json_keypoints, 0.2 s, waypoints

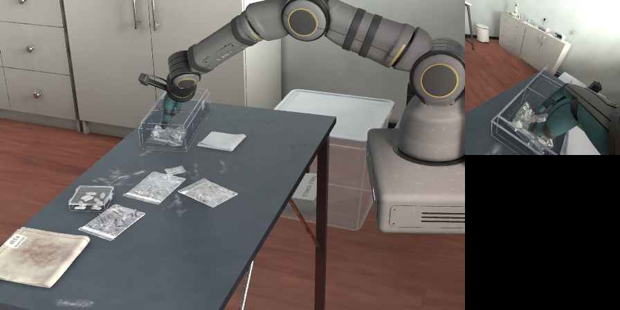R 625 -260 58, 37 -5 -93, -12 -99 0, 13, tips 12 21 105, 12 57 106, 5 36 62. Base. Camera 312 1308 754, 9 -89 -45, -100 -9 -3
{"arm": {"points": [580.4, -254.8, 169.1, 627.3, -243.6, 58.0, 623.2, -276.8, 57.9], "thumb": [12.0, 20.8, 104.8], "index": [12.2, 57.4, 105.6], "middle": [5.2, 36.4, 62.0]}, "base": [0.0, 0.0, 0.000]}

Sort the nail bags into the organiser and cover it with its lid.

{"arm": {"points": [580.5, -254.7, 192.7, 627.4, -243.9, 81.6, 623.4, -276.0, 81.5], "thumb": [13.0, 21.8, 104.8], "index": [12.2, 56.4, 105.6], "middle": [5.2, 36.6, 62.2]}}
